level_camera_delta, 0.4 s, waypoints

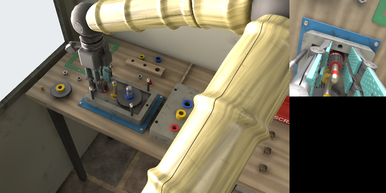R -141 645 592, 1 100 -1, 45 1 89, 31. Camera 707, 0 77 63, 100 0 0

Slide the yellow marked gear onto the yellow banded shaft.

R476441500500500500500
